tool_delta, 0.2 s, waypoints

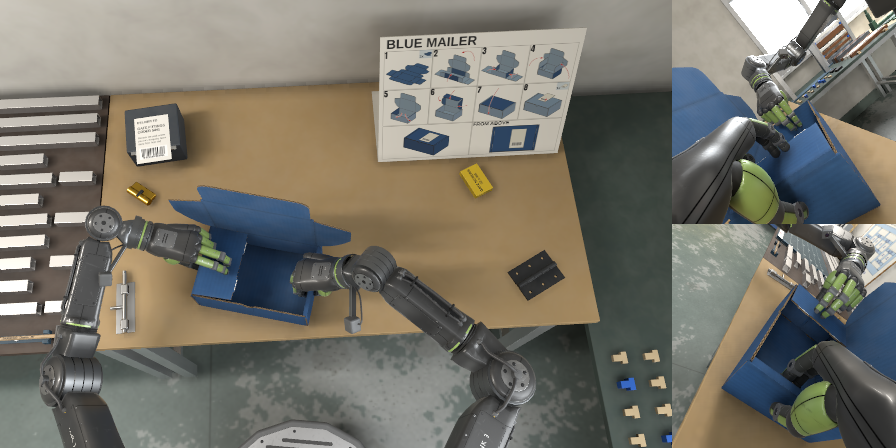R -55 1237 315, -8 100 2, -98 -8 17, 4, tips 15 35 124, 23 54 125, 6 54 125, -10 44 56, -22 41 51. L -260 1208 360, 50 86 -9, -85 51 16, 62, tips 15 -8 124, 23 -85 125, 6 -86 125, -10 -40 66, -21 -39 60. Base. Camera 1290, 0 94 35, 100 0 0

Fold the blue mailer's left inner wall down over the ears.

R500498510501501500496t500520493i499491496m500492497r500500500l500500500 L500501500499500500499t500500500i500500500m500500500r500500500l500500500 B500500500
